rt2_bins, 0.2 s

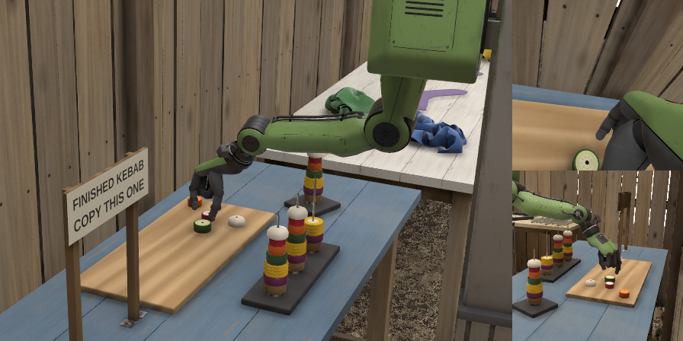R 517 -267 66, 11 18 -98, 85 -53 0, 30, tips 15 16 124, 15 78 125, 6 44 75, -10 40 66. Base. Camera -91 1356 802, 27 -90 -35, -95 -30 3

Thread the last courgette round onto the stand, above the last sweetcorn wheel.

0 128 128 116 128 128 130 177 128 128 128 128 128 128 128 128 128 128 128 128 128 128 128
